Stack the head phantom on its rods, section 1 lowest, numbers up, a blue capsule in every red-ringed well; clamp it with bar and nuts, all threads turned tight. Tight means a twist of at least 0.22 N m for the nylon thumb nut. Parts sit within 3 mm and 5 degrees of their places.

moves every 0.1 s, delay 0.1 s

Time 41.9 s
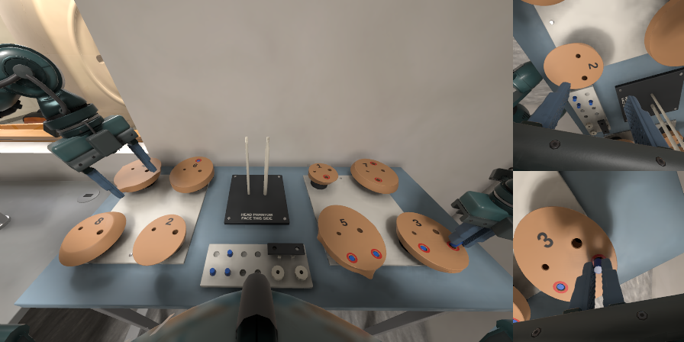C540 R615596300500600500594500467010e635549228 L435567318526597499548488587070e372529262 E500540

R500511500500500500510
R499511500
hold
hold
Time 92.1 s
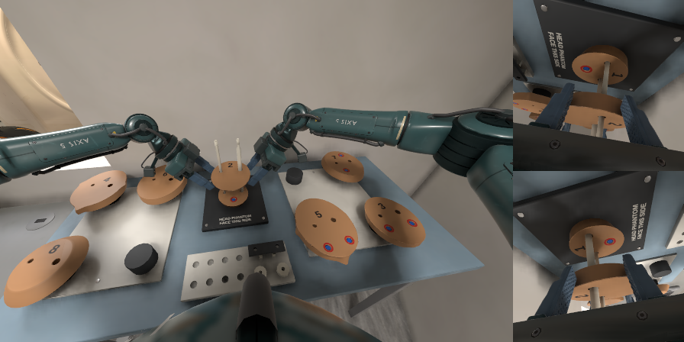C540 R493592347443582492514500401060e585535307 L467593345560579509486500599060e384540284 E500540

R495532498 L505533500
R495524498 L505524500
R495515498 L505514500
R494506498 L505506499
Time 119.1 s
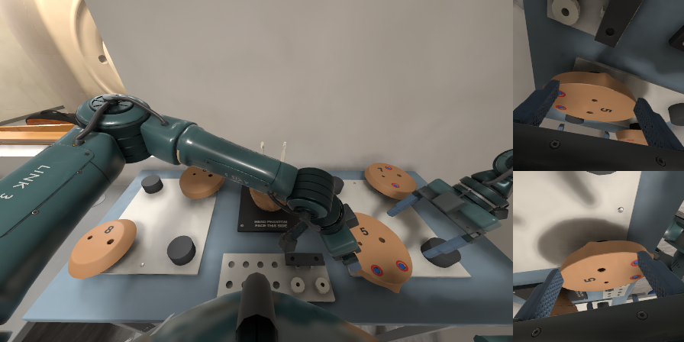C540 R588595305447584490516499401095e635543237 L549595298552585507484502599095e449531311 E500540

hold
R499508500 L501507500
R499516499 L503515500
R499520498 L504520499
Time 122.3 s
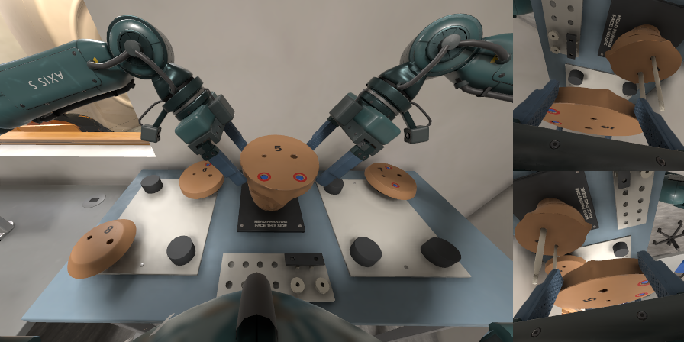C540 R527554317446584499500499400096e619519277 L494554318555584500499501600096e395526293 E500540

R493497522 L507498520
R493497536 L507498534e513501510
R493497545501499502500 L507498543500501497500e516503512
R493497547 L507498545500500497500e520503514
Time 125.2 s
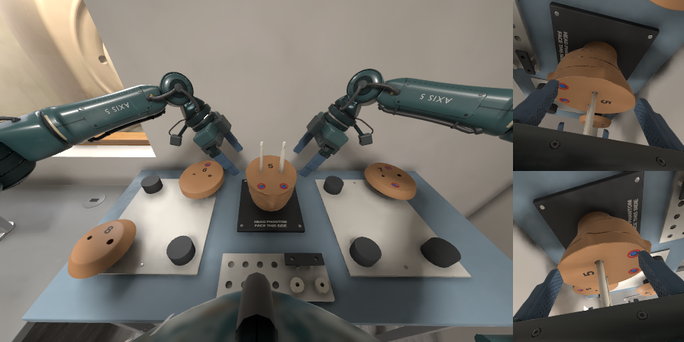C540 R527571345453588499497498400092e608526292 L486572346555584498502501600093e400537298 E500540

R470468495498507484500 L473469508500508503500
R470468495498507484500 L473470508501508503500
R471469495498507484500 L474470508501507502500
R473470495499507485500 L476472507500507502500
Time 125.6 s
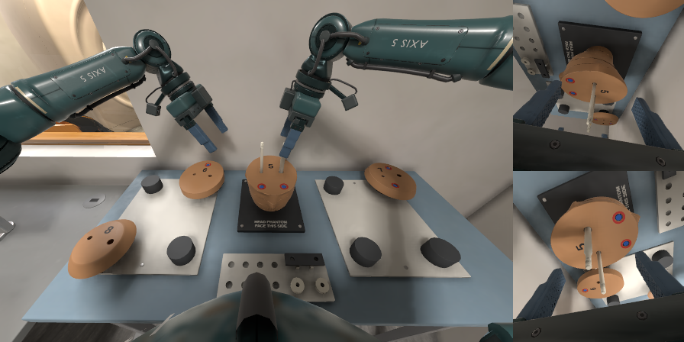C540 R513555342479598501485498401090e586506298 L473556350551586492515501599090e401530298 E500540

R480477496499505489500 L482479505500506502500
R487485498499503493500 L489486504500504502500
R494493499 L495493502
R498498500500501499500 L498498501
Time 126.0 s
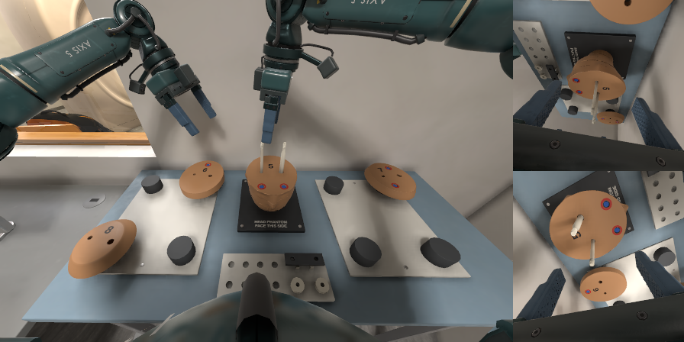C540 R506548341492600501479499402090e574500299 L467549352548587488521501598090e403527298 E500540

hold
hold
B500501500
B500506500
B500513499
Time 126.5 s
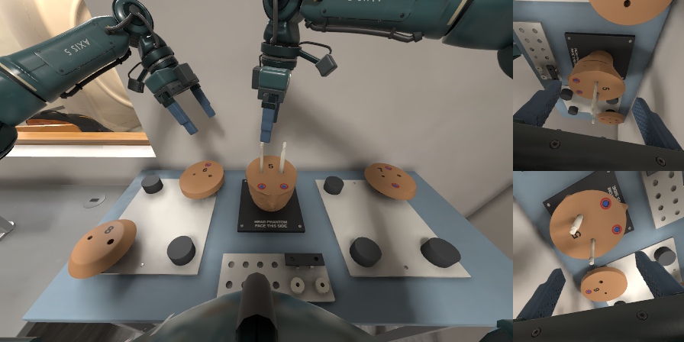C540 R506548341492600501478499402090e572500299 L467549352548587488521501598090e402526298 E500540

B500520499
B500522499
B500518499
hold
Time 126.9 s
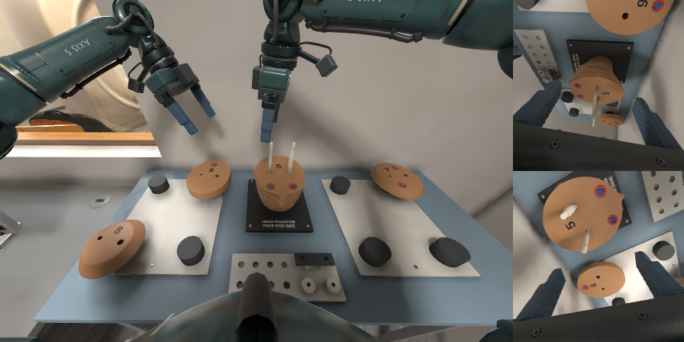C540 R506548341492600501478499402090e573500299 L467549352548587488521501598090e403526298 E500540

hold
hold
hold
hold
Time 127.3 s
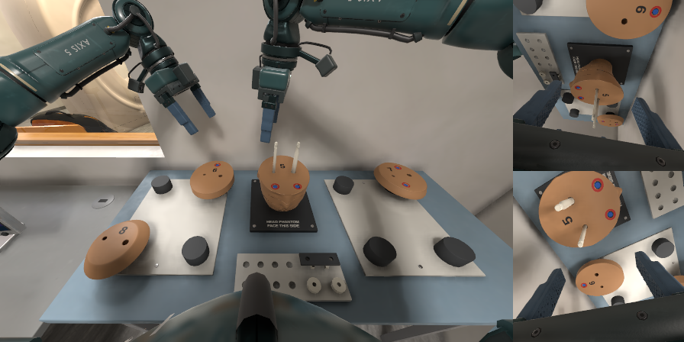C540 R506548341492600501478499402090e573500299 L467549352548587488521501598090e403526298 E500540

hold
hold
R497500491 L497500491
R493500480 L493500480
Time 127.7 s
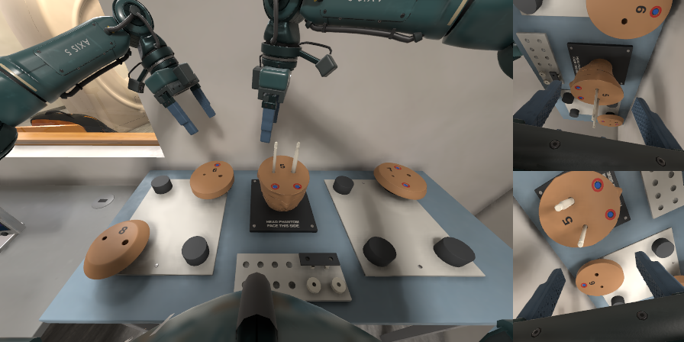C540 R506548340492600501478499402090e574500298 L467549350548587488521501598090e401526297 E500540

R489499467 L489500467
R486500459 L486500459
R484504459 L483503459
R483508465 L482508464
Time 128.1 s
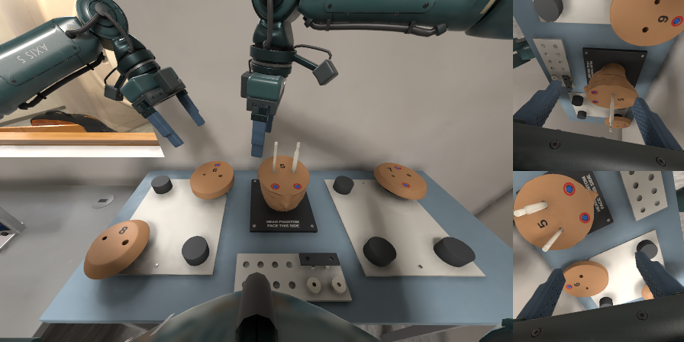C540 R501548326492600502478500402090e575497296 L462549337548587489521501598090e392528291 E500540

R482515482e489497501 L482516481
R482522501 L482522501
R483528520 L484528520
R485530533 L486531533
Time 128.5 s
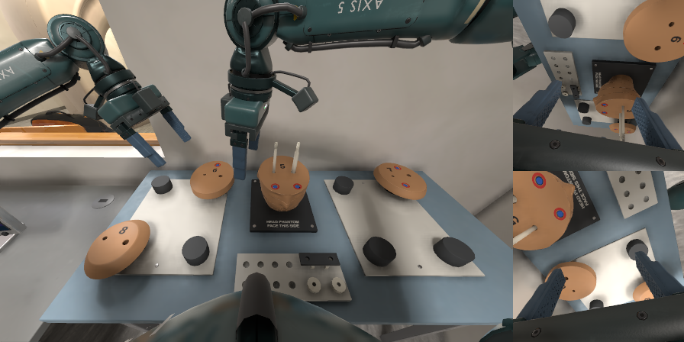C540 R493556321492600501478500402090e571496297 L454557332548587489521501598090e383533282 E500540

R487532539 L487532539
R487532540 L486532540e514507516
R487531539 L487531539
R488531539 L487531539
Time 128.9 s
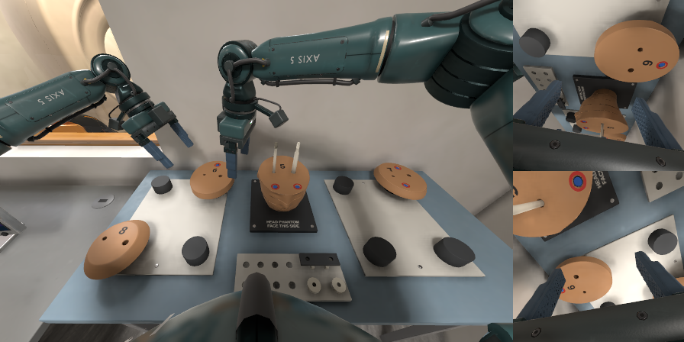C540 R487570337492600501478499402090e561506304 L448571348548587488521502598090e387537288 E500540

R488533537 L488533537
R489534534 L489534534
R492532525 L492532525
R495529516 L495529516
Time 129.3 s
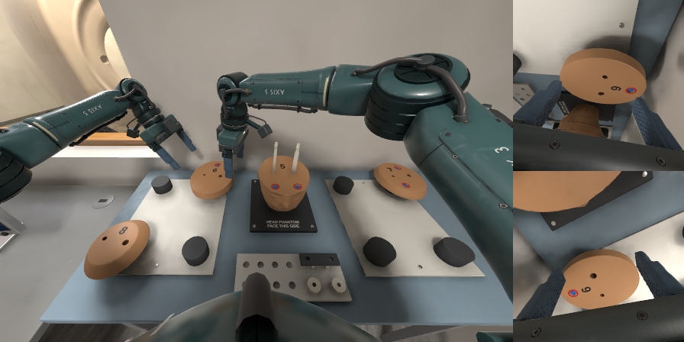C540 R482585352492600500478499402090e549519309 L443586363549587488521502598090e397542296 E500540

R498524509 L497524509
R500520504 L499520504
R499511501 L500511501
R499504500 L500504500
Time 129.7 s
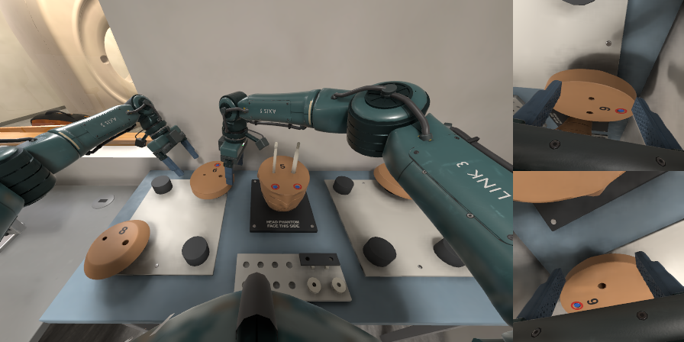C540 R481595355492600501478499402090e545527310 L442596366548587488521502598090e401547299 E500540

R500500500
hold
R500501500 L500501500
R500508500500499500500 L501508500
R499517500 L501517500
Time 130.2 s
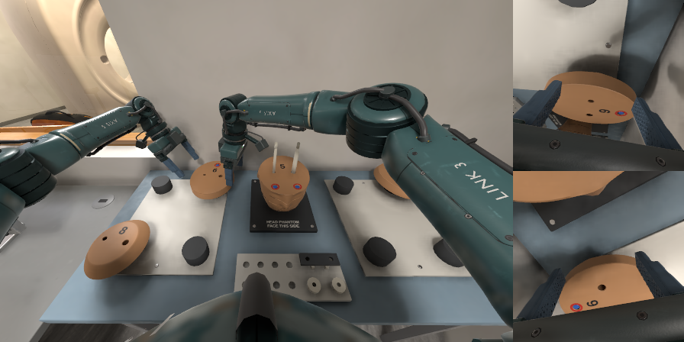C540 R481595355492600501479499402090e545528310 L442597366548587489521501598090e401547299 E500540

R499525501 L501525500
R499527501 L501527500
R498522500 L502522500
R496515500500500501500 L504515499
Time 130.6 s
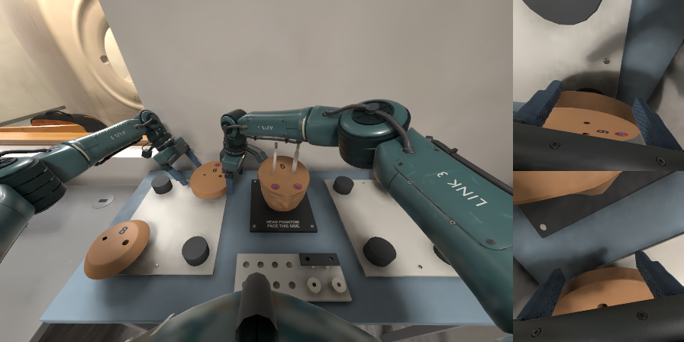C540 R480606355492600501479499402090e544533311 L442608366548587488521501598090e402552299 E500540

R494507501 L506507498
R492502501501499501500 L508502497500501499500
R491500501501499501500 L509499498
R492498501 L509497498500500499500
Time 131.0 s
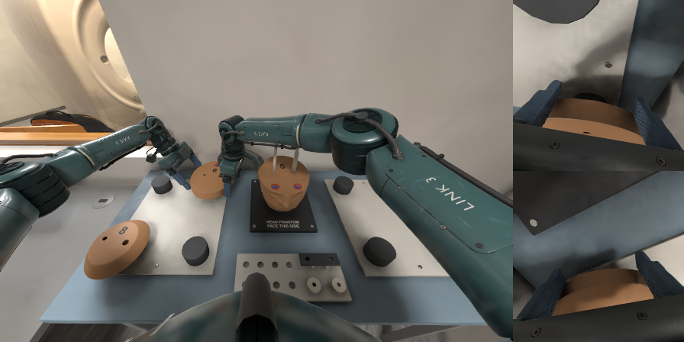C540 R477609356490600501480500402090e541536310 L445610365549587488521501598090e403554299 E500540

R492490500500500502500 L509489498
R492479499 L510478498
R494464496501500503500e505476498 L511464495
R496455492501499504500 L513456490500501497500e490481496
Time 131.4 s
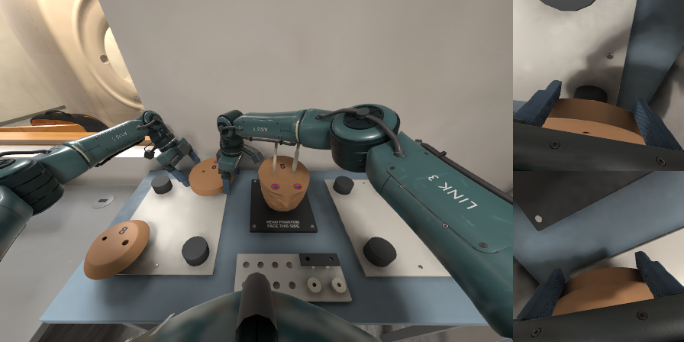C540 R478601355491600501479500402090e542531310 L445602365548587489521501598091e400550298 E500540

R500455483501499505500 L517455480500500497500
R504457474501498506500 L520458471
R507459469501498507500 L522460465500499498500
R508461466501498508500 L522462462
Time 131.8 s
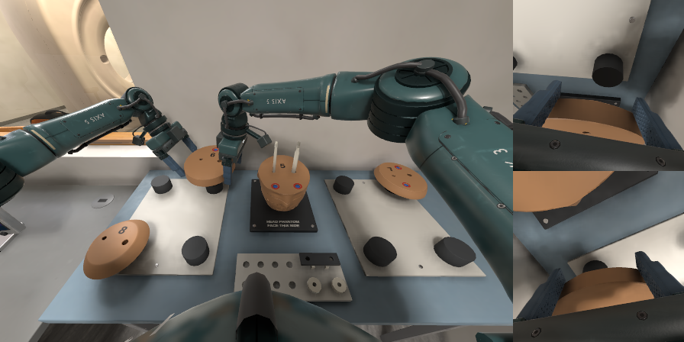C540 R482584346487599502481500402090e555517308 L449584355548587490519501598091e392542292 E500540

R508462465501498508500 L523463461499499498500
R509462465501498508500 L523464461499499498500
R511463466501498508500 L524465461499499497500
R515465467501497508500 L527466462500499497500
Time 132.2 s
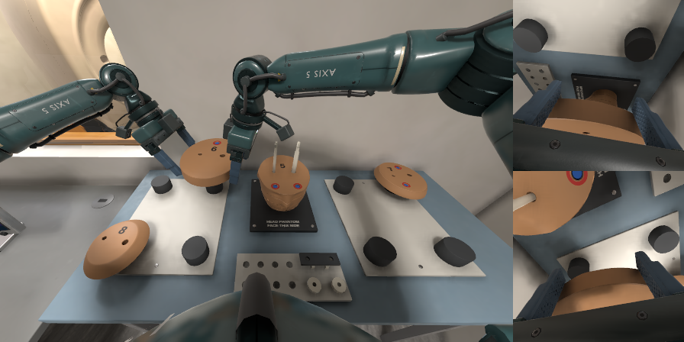C540 R490569331479598503484500401090e572507303 L456569339549587491516501599091e385537285 E500540

R522470470501497509500e544488481 L534470465500499498500
R529475473501498510500e550495478 L541475468500499498500
R536482479501498510500e554505476 L548482474499499498500
R541488485500498510500e556514473 L553489480499499498500
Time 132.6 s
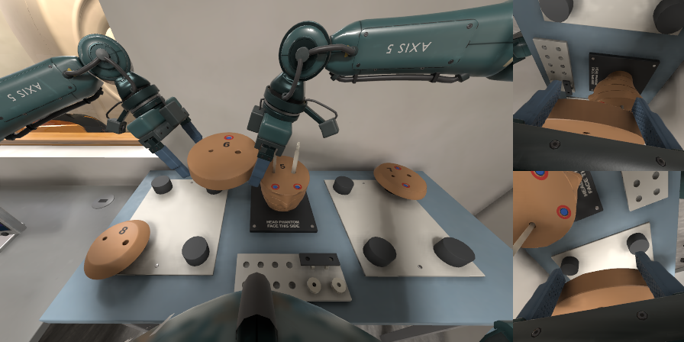C540 R502560321470595504487500401090e587504296 L468560328549587493513501599091e385534285 E500540

R544494490501498511500e555521470 L556495485500499498500e526488522
R545498492501498510500e551525467 L556498488500499498500
R542499493501498509500e543526467 L553499489
R539500494501498509500e537526466 L550499490500500498500
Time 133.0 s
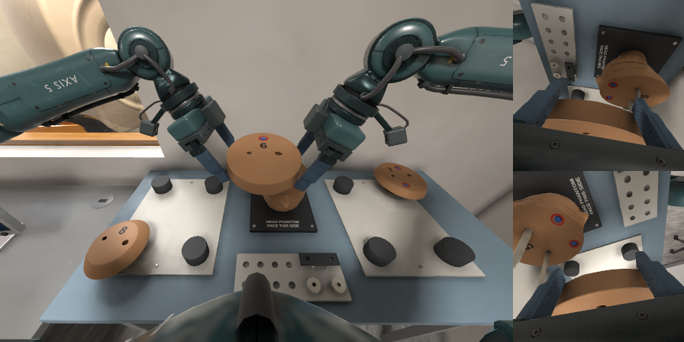C540 R523558317458591503490499401090e611512283 L489558322549587494510502599091e395529293 E500540

R530500496501499507500 L540499492500500498500
R519499497501499505500 L529499494
R506499499 L517499496
R499499499
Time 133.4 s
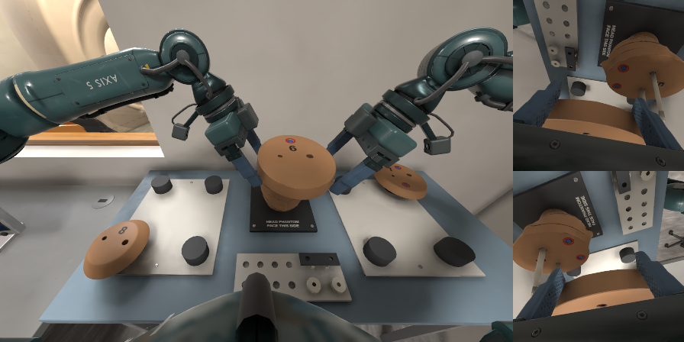C540 R536558316451587503491499400090e623521271 L503559320549587494508502600091e405526300 E500540

hold
R495498500
R495498502 L505498499
R495498509 L505498507
R495497518 L505498517
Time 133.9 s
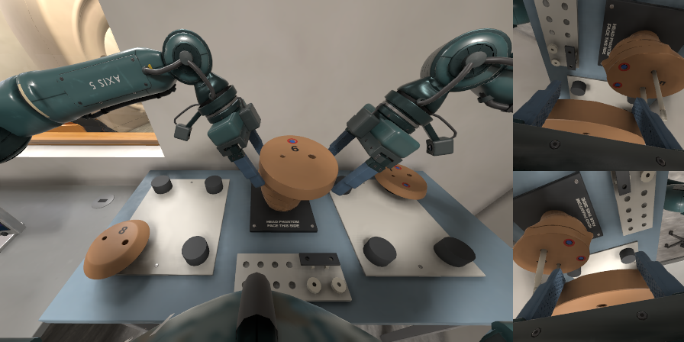C540 R536558316452587504491499400090e624522271 L503559320549587494508502600091e406526300 E500540

R496497531500500501500 L506498529
R496497540 L506498538500501497500
R495497544501501501500e481494524 L506498542
R495498543501501501500e480493523 L506499542
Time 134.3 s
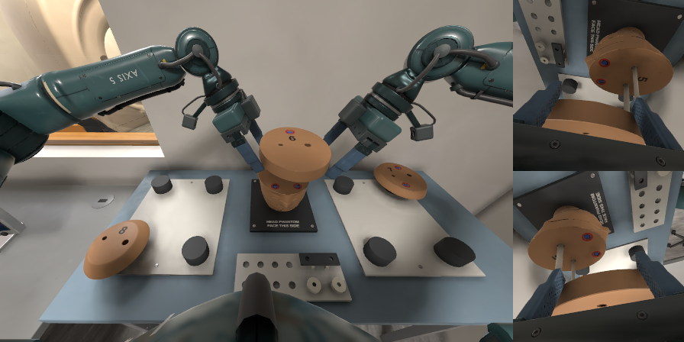C540 R536558330452588503491499400090e617520280 L503559335550586494509502600091e412528304 E500540

R495501534 L506502532501501498500
R495506522 L506507520
R495509511 L505510509500501498500
R495511503 L506512501
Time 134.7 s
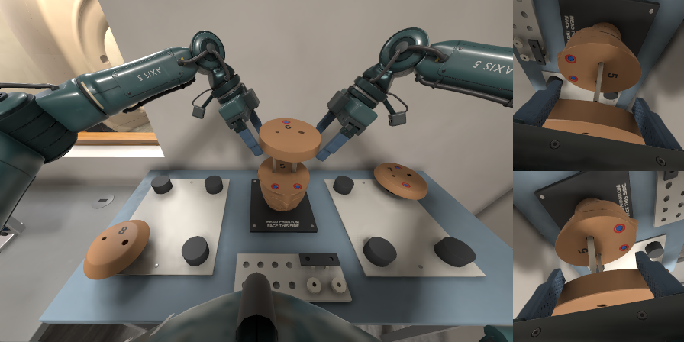C540 R536560343452588503491499400090e612520285 L503561348551586494510502600091e417531306 E500540

R495515500501500501500 L505516498
R495519500 L505519498
R495527500 L505527498
R496533500 L506533498
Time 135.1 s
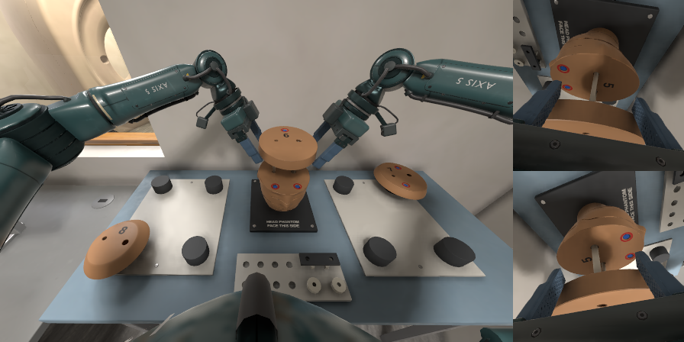C540 R536567343453588504490499400090e613523286 L503568348551586493510502600091e417534306 E500540

R496531500 L505532498
R495524500 L505525498e499511500
R495518500 L505518498e500506500
R495512500 L505511498
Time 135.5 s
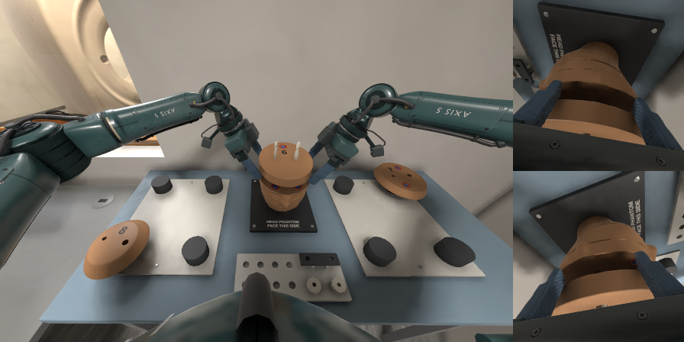C540 R535582343453588503491499400090e614529287 L503583348551586493510502599091e415541306 E500540

L505504498
R496500500
hold
hold
R499500499501500501507 L501502499501500500506
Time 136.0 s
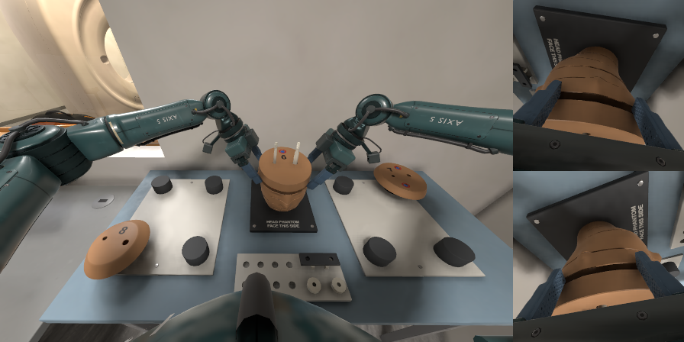C540 R535584343452588503491499400090e614529287 L503585348551585493510502599091e415541306 E500540

R503500499501500500500 L497502500
R507499499 L494501501500500501500
R508495499 L492497502
R507485499 L494485501
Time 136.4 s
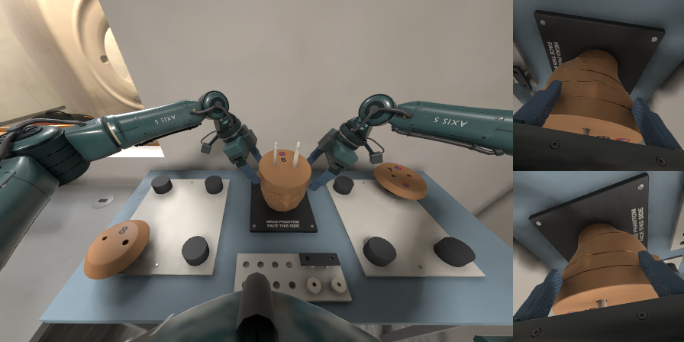C540 R537584343452588504491500400097e615530286 L502585348551586493510502599090e415541306 E500540

R505473500500500499500e500486496 L496473501500499500500
R507462503500499498500 L499461502500498501500
R510455508499497498493 L504454503500496501493
R517457518499492496500 L516456506500492501500
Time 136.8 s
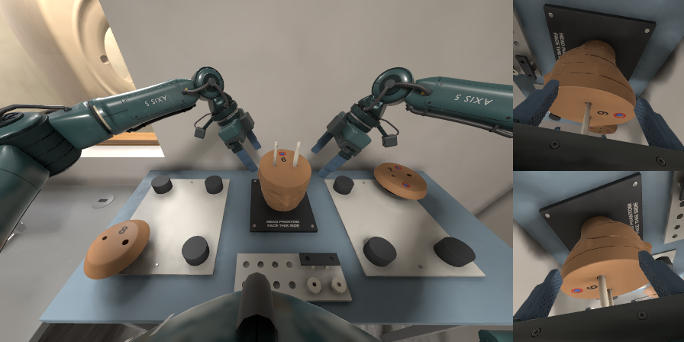C540 R541568345454589503493499400097e614523285 L501569350550586495507502600096e415533306 E500540

R523463527500488494500 L526463509500489502500
R525467530500487493500 L530467511500487503500
R525470529500487493500 L528470510500487503500
R519476523501490494500 L521476507500490502500
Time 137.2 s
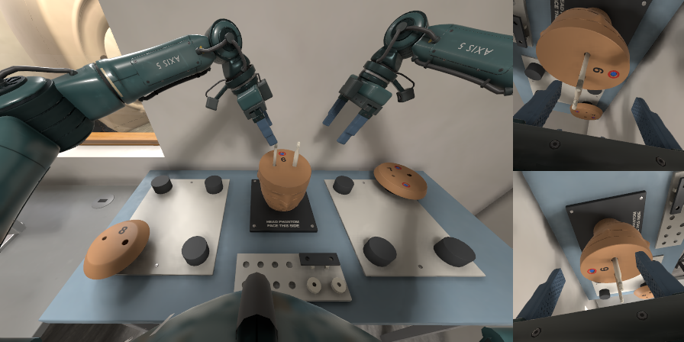C540 R550554356461592496509499400090e607519291 L511555353547588502491502600090e425525307 E500540

R513485516501493496500 L514484505500493501500
R507493508 L508492503
hold
hold
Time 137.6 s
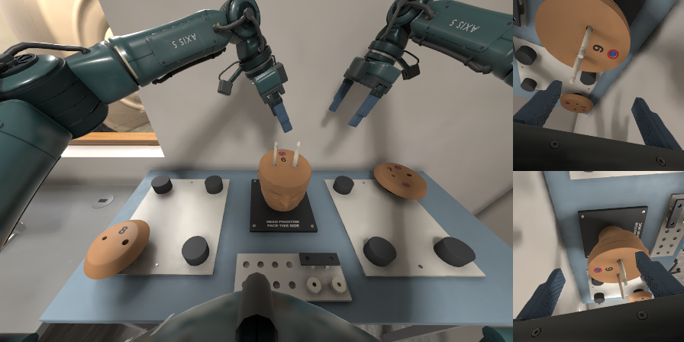C540 R555548361466594493518499402090e598515296 L517549355545589506482502598090e434519308 E500540

hold
hold
B500498499
R500500501 B500494498
B500489497
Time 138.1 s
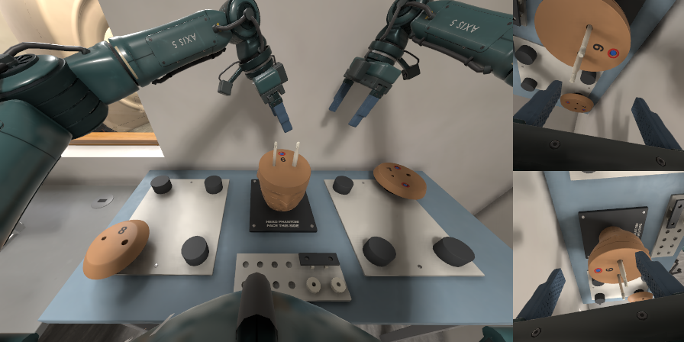C540 R555548362466594494518500402090e598515296 L517549355546589506482502598090e434519308 E500540

B500485496
B500481494
B500477493
B500474492
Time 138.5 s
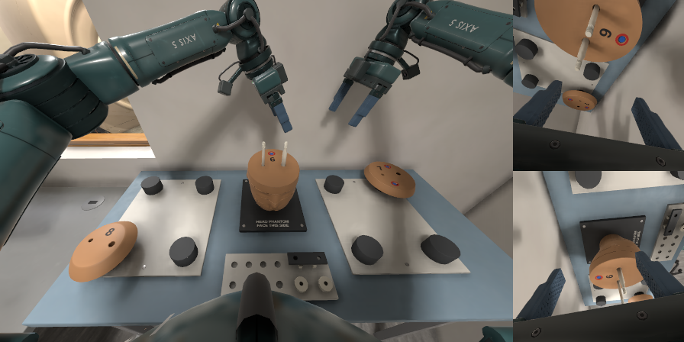C540 R555548362466594494518500402090e598515296 L517549355546589506482502598090e434519308 E500540

B500471491
B500468490
B500466489
B500465489
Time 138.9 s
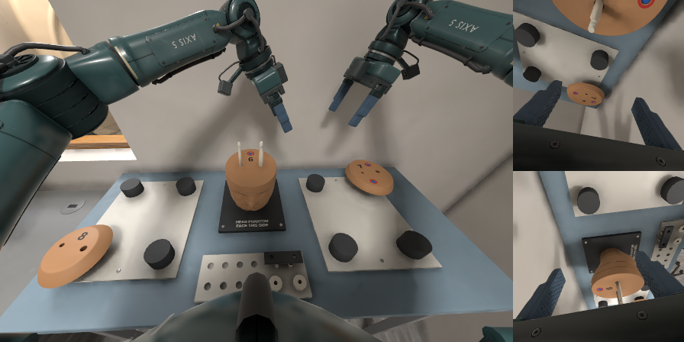C540 R555548362466594493518500402090e595515297 L517549355546589506482502598090e432519307 E500540

B500464489
B499463489
B499463488
B500463488
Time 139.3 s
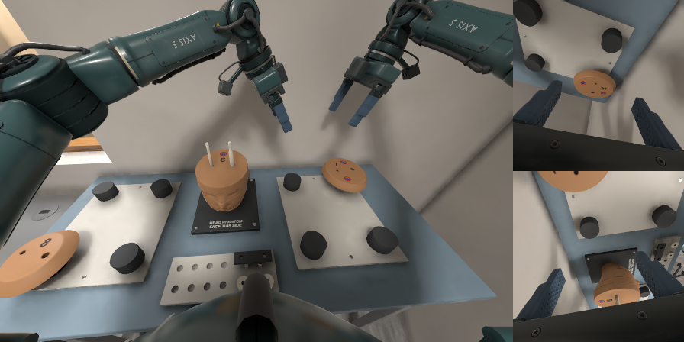C540 R555548362466594493518500402090e595515297 L517549355546589506482502598090e431519307 E500540

B500464489
B500466489
B500467489
B500469490
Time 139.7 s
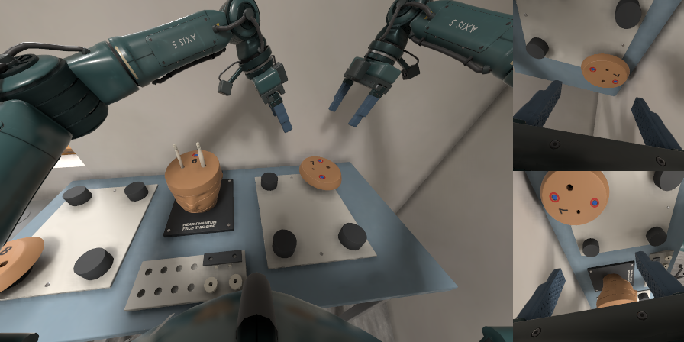C540 R555548362466594494518500402090e597515296 L517549355546589506482502598090e434519308 E500540

B500472492
B500475493
B500479494
B500483494
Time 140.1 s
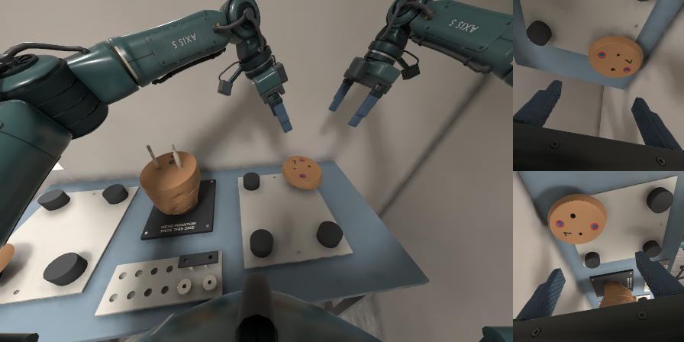C540 R555548362466594494518500402090e597515296 L517549355545589506482502598090e434519308 E500540

B500487495
B500491497
B500495499
hold
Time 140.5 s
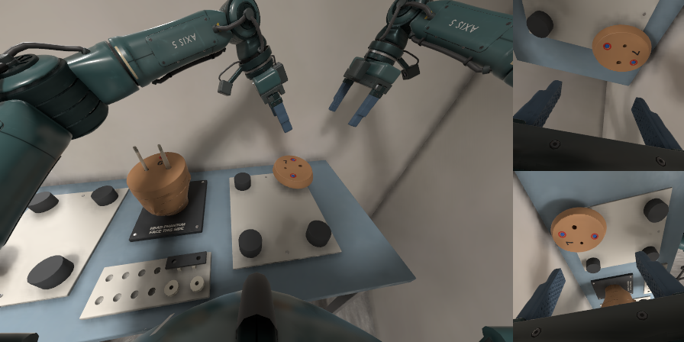C540 R555548362466594494518500402090e597515296 L517549355545589506482502598090e433519308 E500540

hold
hold
hold
hold
R499509504 L499509504
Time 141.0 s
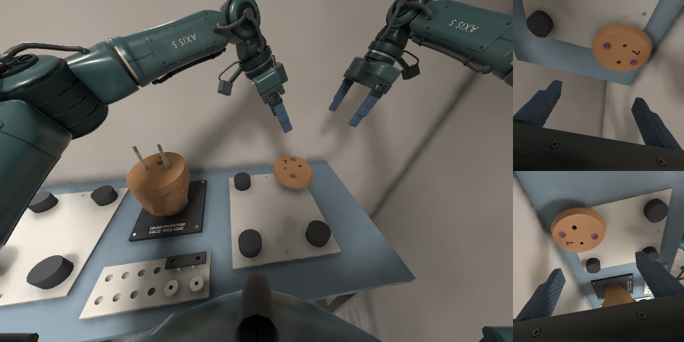C540 R555548362466594493518500402090e597515296 L517549355546589506482502598090e434519308 E500540

R498520508 L498520508
R498532513 L498532513
R497540517 L497541517
R497545519 L497546518
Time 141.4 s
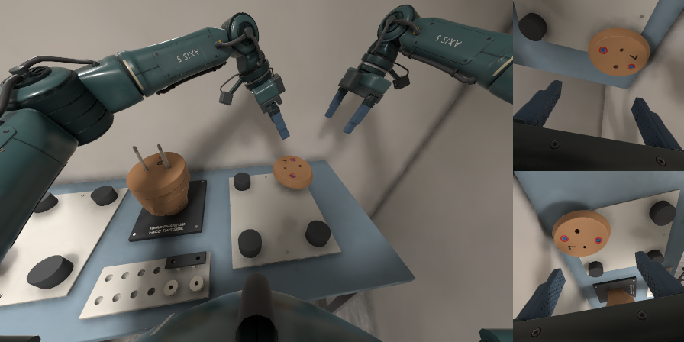C540 R554556365466594493518499402090e596519298 L516557358546589506482502598090e434524309 E500540

R497548519 L496547519
R497547517 L496546517
R497545515 L497546515
R498539511 L499539511
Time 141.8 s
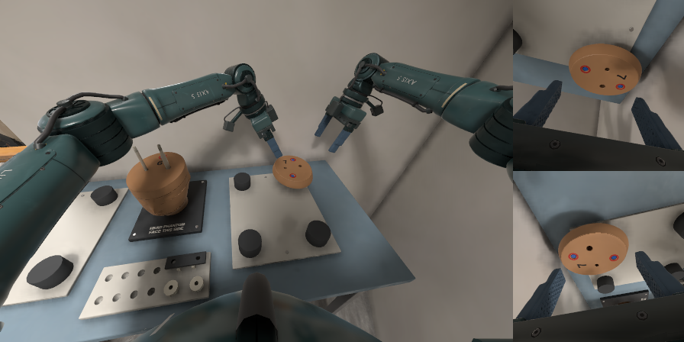C540 R553577373466594493518499402090e591529304 L514578366546589506482503598090e435535311 E500540

R499533507 L499533506
R500526504 L499526503
R500520502 L499520502
R500511501 L500511501
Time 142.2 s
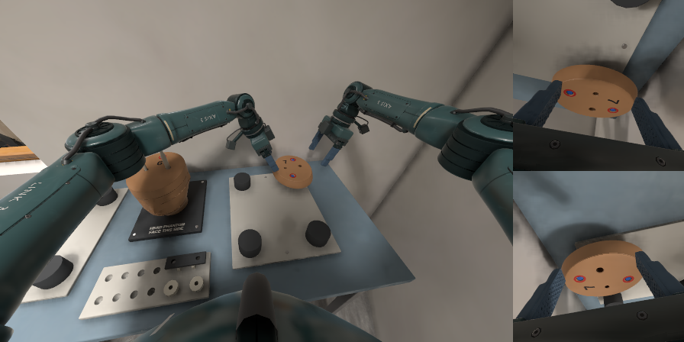C540 R552593376466594493518499402090e587538307 L514594369546589506482502598090e437544311 E500540

R500504500 L500504500
hold
hold
R500508500 L500508500
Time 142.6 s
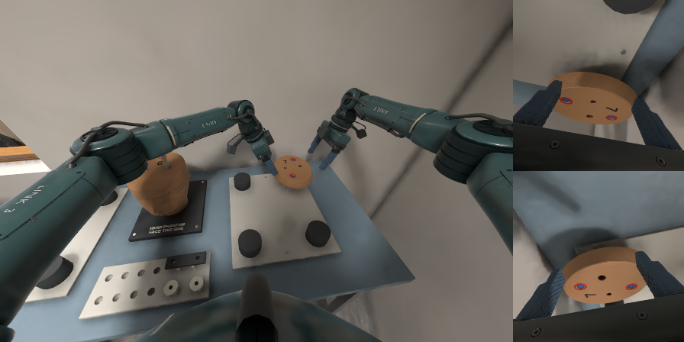C540 R552595377466594494518500402090e587539307 L514596370546589506482502598090e437544311 E500540

R499517500 L501517500
R499524500 L501525500
R499526499500499500500 L501526500501499500500
R498522499 L502522500
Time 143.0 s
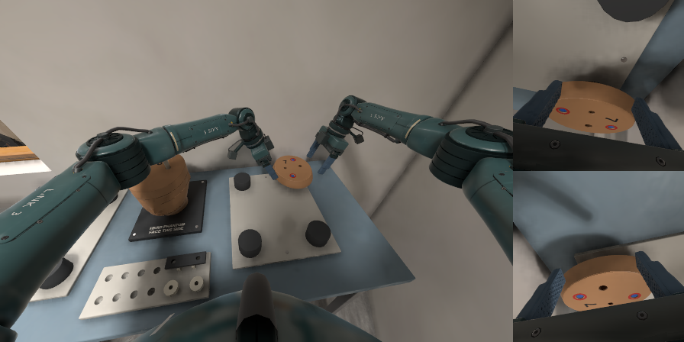C540 R552602377466594493518500402090e587542307 L514603369546589506482502598090e438548311 E500540

R496516500 L503516500
R493508499 L506508500
R491502499 L507502500
R491499499500499501500 L508499500500500499500
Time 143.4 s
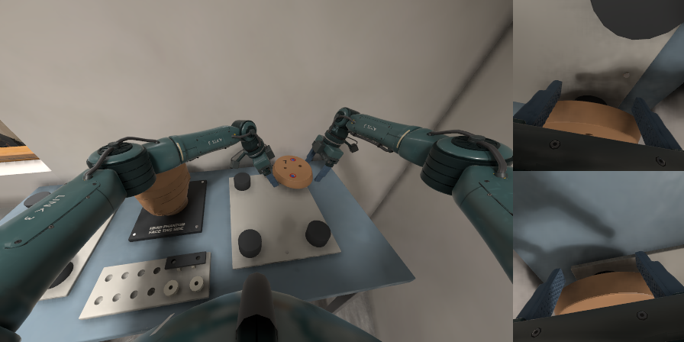C540 R550609376466594493519499402090e585545307 L516610369546589507481502598090e440552311 E500540

R492498499 L508497500
R491489499e499491500 L508488499500501499500
R491477498 L507476498
R487463494500499502500 L503462494
